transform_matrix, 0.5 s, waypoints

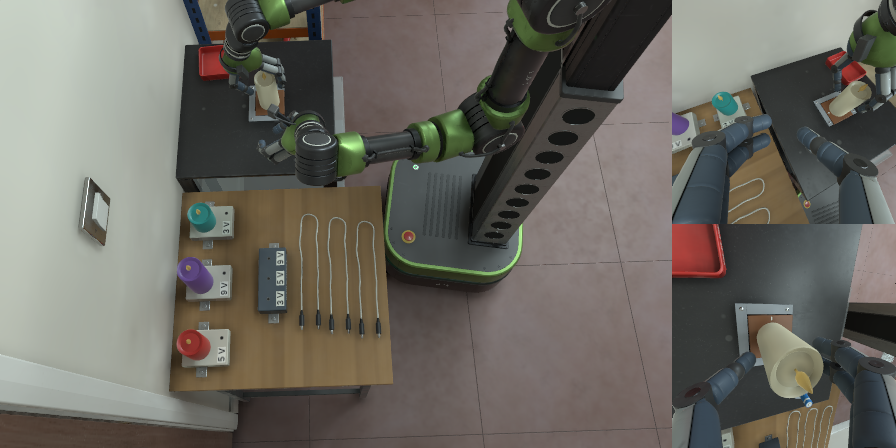R 576 57 969, -30 -10 -95, -91 -28 31, 62, tips 0 -40 146, 12 39 146, -12 39 146. L 506 252 1074, 63 -23 -74, -34 -94 0, 28, tips 0 23 145, 12 -22 146, -12 -22 146. Base. Camera 275 819 2139, 6 -35 -94, -99 -14 -2
right matrix: 0.301 -0.906 -0.298 0.576 -0.954 -0.284 -0.098 0.057 0.004 0.314 -0.949 0.969; gripper: 0.062; thumb: 0.000 -0.040 0.146; index: 0.012 0.039 0.146; middle: -0.012 0.039 0.146
left matrix: 0.696 -0.336 0.634 0.506 -0.247 -0.942 -0.227 0.252 0.674 0.001 -0.739 1.074; gripper: 0.028; thumb: 0.000 0.023 0.145; index: 0.012 -0.022 0.146; middle: -0.012 -0.022 0.146
base: 0.000 0.000 0.000

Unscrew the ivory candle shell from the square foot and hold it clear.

right matrix: 0.104 -0.947 -0.305 0.575 -0.995 -0.098 -0.037 0.055 0.006 0.307 -0.952 0.969; index: 0.012 0.040 0.146; middle: -0.012 0.039 0.147
left matrix: 0.696 -0.336 0.634 0.506 -0.248 -0.942 -0.227 0.252 0.674 0.001 -0.739 1.074; gripper: 0.027
